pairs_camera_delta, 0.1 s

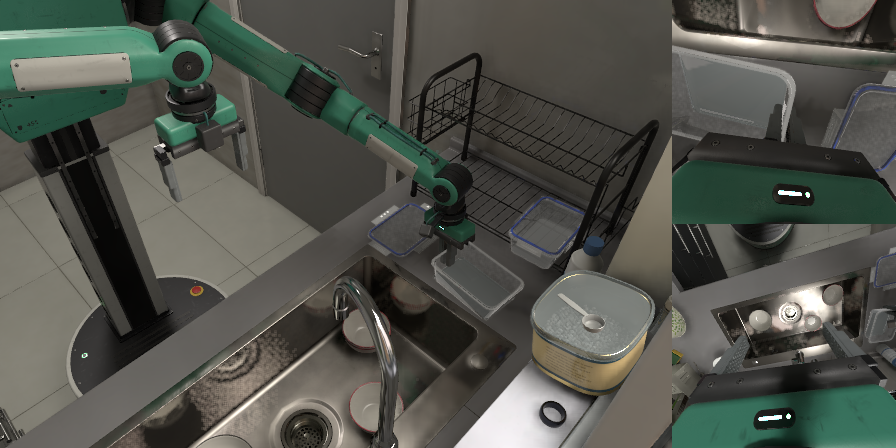R -202 -75 864, 2 73 68, 76 -45 46, 110. L 259 81 1254, 9 78 61, -62 -44 65, 7. Camera 963, -2 -73 -68

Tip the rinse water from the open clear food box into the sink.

R: position x=-1 y=+0 z=+0 rotation rx=+0.0 ry=+0.1 rz=-0.1 | L: position x=+0 y=-17 z=-15 rotation rx=-0.3 ry=+0.1 rz=-0.1 grip=-7
